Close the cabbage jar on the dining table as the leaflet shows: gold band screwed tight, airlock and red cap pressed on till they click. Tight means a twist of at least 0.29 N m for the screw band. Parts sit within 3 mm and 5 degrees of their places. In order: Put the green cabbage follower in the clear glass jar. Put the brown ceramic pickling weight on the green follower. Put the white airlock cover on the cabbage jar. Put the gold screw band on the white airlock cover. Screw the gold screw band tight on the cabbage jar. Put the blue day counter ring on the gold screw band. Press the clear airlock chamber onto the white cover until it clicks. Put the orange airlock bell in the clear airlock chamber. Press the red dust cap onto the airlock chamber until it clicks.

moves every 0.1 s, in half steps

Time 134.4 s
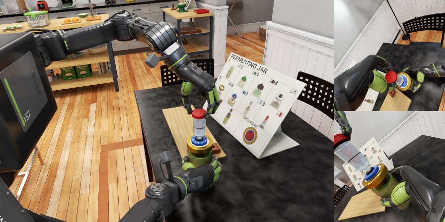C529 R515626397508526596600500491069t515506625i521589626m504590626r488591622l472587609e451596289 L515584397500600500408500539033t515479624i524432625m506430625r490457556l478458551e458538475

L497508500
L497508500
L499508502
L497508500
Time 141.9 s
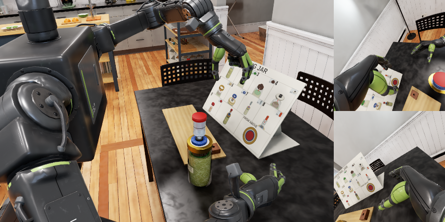C529 R550619376507526596600499493095t515491624i521600626m504603626r487602622l473601604e476590275 L539569419501600500408501539061t515491625i524416626m506415626r490460566l478461559e482533496

hold
hold
hold
hold
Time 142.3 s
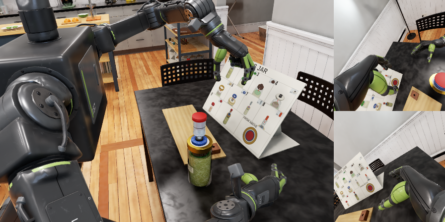C529 R552620376507526596600500493095t515491624i521600626m504603626r487602622l473601604e477590276 L541570420500600500408500539061t515491625i524416626m506415626r490460566l478461559e482534495

hold
hold
R508500512500496500500
R519504527500494500500
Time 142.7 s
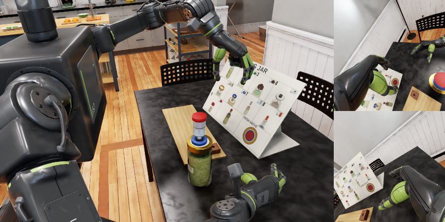C529 R551620377507526596600500493095t515491624i521600626m504603626r487602622l473601604e477591277 L540570420501600500408500539061t515491625i524416626m506415626r490460566l478461559e482534496

R531506541500490500500
R537508549500486500500
R541508555500486500500
R539510556500486500500
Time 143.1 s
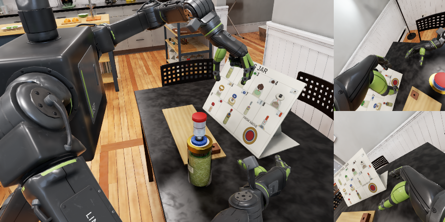C529 R559622387497525597600500503095t515491624i521600626m504603626r487602622l473601604e483597289 L541570420500600500408500539061t515491625i524416626m506415626r490460566l478461559e482534495

R541508555498486499500
R542510553498486499500
R543508554498488499500
R542510556499488502500
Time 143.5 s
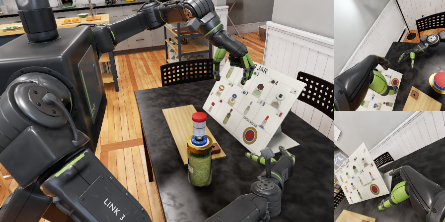C529 R569624399487526596599500514095t515491624i521600626m504603626r487602622l473601604e490602307 L540570420501600500408500539061t515491625i524416626m506415626r490460566l478461559e482534496

R539508556500490500500
R534508557
R520506561498500499500
R506504565e518484562
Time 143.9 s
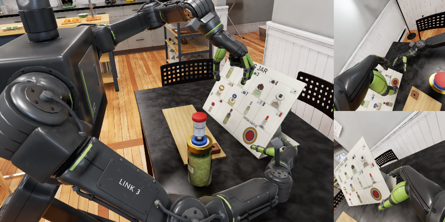C529 R575627412482526595598500519095t515491624i521600626m504603626r487602622l473601604e496600325 L541570420500600500408500539061t515491625i524416626m506415626r490460566l478461559e482534496

R493500565e512490549
R481500560
R478498549
R480498533500500500500
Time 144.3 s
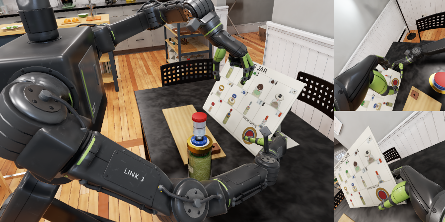C529 R573627424482526595598500518095t515491624i521601626m504603626r487602622l473601604e497599333 L540570420500600500408500539061t515491625i524416626m506415626r490460566l478461559e482534496

R479496513500496500500
R476496498500492500500i500502499
R476498488500492500500
R475498487500492500500i500503499
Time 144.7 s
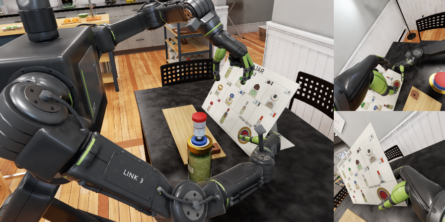C529 R569627427478526594597500523095t515491624i521599626m504603626r487602622l473601604e496600331 L540570420501600500408500539061t515491625i524416626m506415626r490460566l478461559e482534496

R472498487500490500500
R473498488500490500500i500505498
R473496488500492500500
R473496488500492500500i500504498
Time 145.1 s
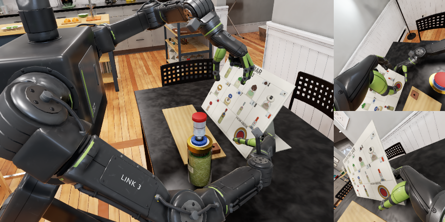C529 R563627424472526592596500529095t515492624i521601626m504603626r487602622l473601604e495601326 L540570420501600500408500539061t515491625i524416626m506415626r490460566l478461559e482534496

R475498487500490500500
R475498487502490501500i501505498
R473496488503492500500
R475496490501492498500i501504498
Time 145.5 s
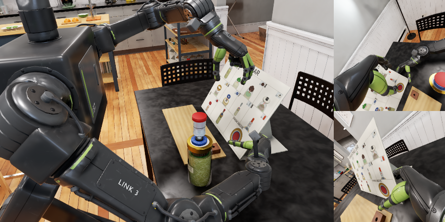C529 R557627422466526590594500535096t515492624i521602626m504603626r487602622l473601604e493602322 L540570420500600500408500539061t515491625i524416626m506415626r490460566l478461559e482534496

R475496490500490500500i501505498
R478498489500492500500i501506497
R485498493i500507497
R493498496500498500500i500507497
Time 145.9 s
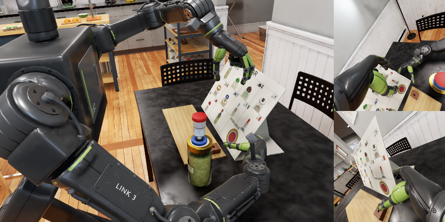C529 R553627420462526589592500540096t515492624i521604625m504603626r487602622l473601604e492603320 L540570420501600500408500539061t515491625i524416626m506415626r490460566l478461559e482534496

Ri500506497e506494499
Ri501505497
Ri501505497
R501496498i500499500
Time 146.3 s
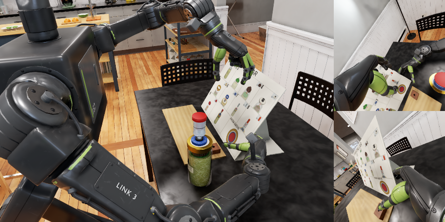C529 R553627420461526588591500540096t515492624i522606624m504603626r487602622l473601604e493602319 L540570420501600500408500539061t515491625i524416626m506415626r490460566l478461559e482534496

R511496493i500497501
R521496487
R523496470i500501500
R521494453
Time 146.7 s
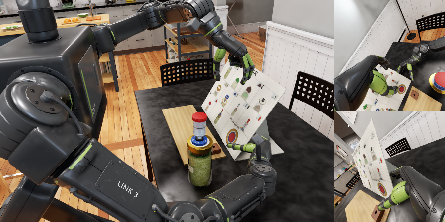C529 R557627417461526588591500540095t515492624i521601626m504603626r487602622l473601604e494601320 L540570420501600500408500539061t515491625i524416626m506415626r490460566l478461559e482534496

R514492439
R508490434
R503486434
R498482436e494490451
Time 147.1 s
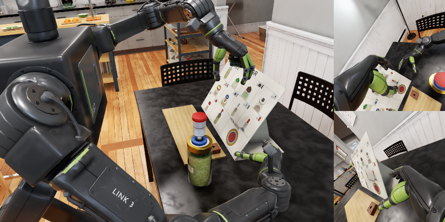C529 R559625404461526588592500540096t515492624i521602625m504603626r487602622l473601604e493600311 L540570420501600500408500539061t515491625i524416626m506415626r490460566l478461559e482534496

R496476436e492488447
R491474438e488488449
R489474441e486488452
R490474443e487488456
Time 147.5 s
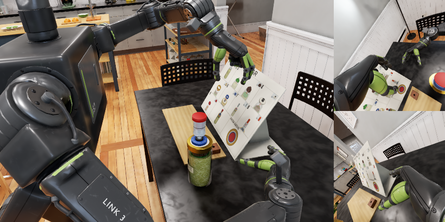C529 R558620390461527588592500540096t515492624i521602625m504603626r487602622l473601604e490598300 L540570420501600500408500539061t515491625i524416626m506415626r490460566l478461559e482533496

R492478454e490490465
R494484466
R496490483
hold
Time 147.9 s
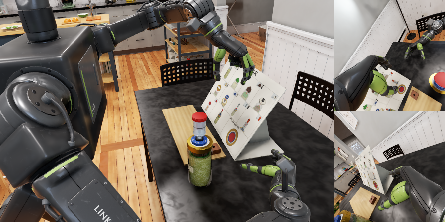C529 R557617383461526588591500540096t515492624i521602625m504603626r487602622l473601604e488596294 L540570420501600500408500539061t515491625i524416626m506415626r490460566l478461559e482534496

hold
hold
R498498499
hold
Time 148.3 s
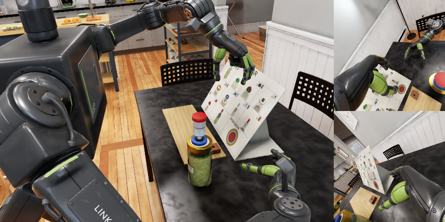C529 R557617383461526588591500541096t515492624i521602625m504603626r487602622l473601604e488596294 L540570420500600500408500539061t515491625i524416626m506415626r490460566l478461559e482534496

hold
hold
hold
hold
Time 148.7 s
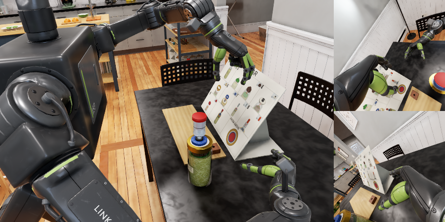C529 R557617382461526588591500541096t515492624i521602625m504603626r487602622l473601604e488596294 L540570420501600500408500539061t515491625i524416626m506415626r490460566l478461559e482534496

done
